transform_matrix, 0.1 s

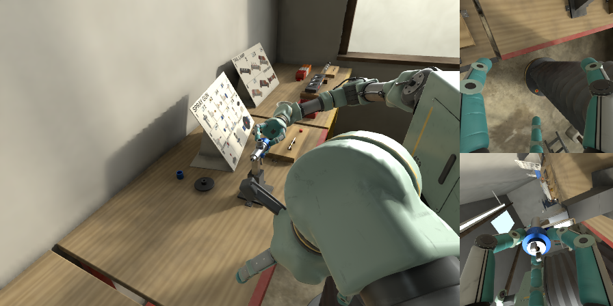R 452 -274 165, 25 97 2, -77 21 -60, 38, tips 0 -27 146, 23 13 146, -23 14 146. L 357 228 291, 10 -37 -92, -2 -93 37, 142, tips 0 82 147, 71 -41 147, -71 -41 147. Base. Camera 383 470 644, 20 -80 -57, -98 -21 -6
right matrix: 0.579 -0.774 0.255 0.452 -0.139 0.214 0.967 -0.274 -0.803 -0.595 0.016 0.165; gripper: 0.038; thumb: 0.000 -0.027 0.146; index: 0.023 0.013 0.146; middle: -0.023 0.014 0.146
left matrix: 0.995 -0.018 0.100 0.357 0.020 -0.927 -0.373 0.228 0.100 0.373 -0.922 0.291; gripper: 0.142; thumb: 0.000 0.082 0.147; index: 0.071 -0.041 0.147; middle: -0.071 -0.041 0.147
base: 0.000 0.000 0.000

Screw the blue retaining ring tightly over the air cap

right matrix: -0.105 -0.960 0.259 0.452 0.048 0.255 0.966 -0.274 -0.993 0.114 0.020 0.165; gripper: 0.022; thumb: 0.000 -0.019 0.143; index: 0.013 0.008 0.142; middle: -0.013 0.007 0.142
left matrix: 0.995 -0.018 0.099 0.357 0.021 -0.927 -0.374 0.228 0.099 0.374 -0.922 0.291
